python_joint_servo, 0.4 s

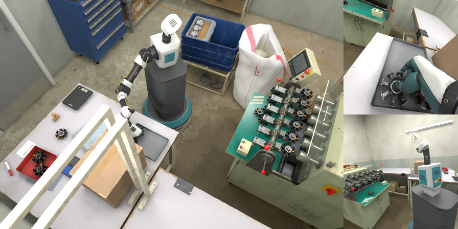R joints 35 52 84 80 -85 -17, 526 -441 827, -12 28 -95, 92 40 0, 11, tips 13 28 124, 15 66 125, 6 44 69, -10 40 61, -21 39 56. Torso joints 222. Base. Camera 1403 -580 2469, -48 22 -85, 42 91 0
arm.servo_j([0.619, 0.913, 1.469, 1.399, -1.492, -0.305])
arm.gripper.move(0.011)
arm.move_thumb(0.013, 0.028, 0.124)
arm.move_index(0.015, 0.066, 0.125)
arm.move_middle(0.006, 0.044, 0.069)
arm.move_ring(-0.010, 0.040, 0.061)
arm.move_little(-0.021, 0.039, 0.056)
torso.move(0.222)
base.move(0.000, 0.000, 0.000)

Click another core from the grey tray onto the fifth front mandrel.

arm.servo_j([0.683, 0.947, 1.505, 1.426, -1.556, -0.241])
arm.gripper.move(0.000)
arm.move_thumb(0.020, 0.059, 0.112)
arm.move_index(0.020, 0.037, 0.113)
arm.move_middle(0.006, 0.044, 0.065)
arm.move_ring(-0.010, 0.041, 0.058)
arm.move_little(-0.021, 0.039, 0.053)
